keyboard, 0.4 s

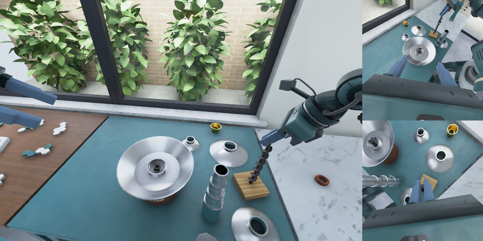R 241 292 308, -35 88 31, 67 0 74, 8. L -267 149 243, 73 63 25, 33 0 -94, 76. Base. Head 8 36. Camera 523, 0 59 81, 100 0 0

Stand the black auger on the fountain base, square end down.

R> r10 x7
